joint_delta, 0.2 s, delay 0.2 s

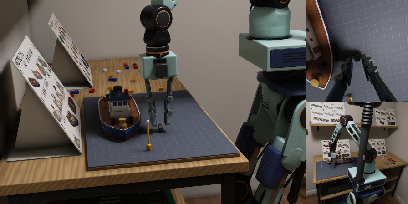R joints -35 42 -5 107 7 32 113, 439 240 876, 0 0 -100, -100 -3 0, 25. Torso joints 415. Base. Camera 646 1596 1321, -13 -95 -28, -99 15 -4

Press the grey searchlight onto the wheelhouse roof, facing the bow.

R501515502499502485498500 B500500500
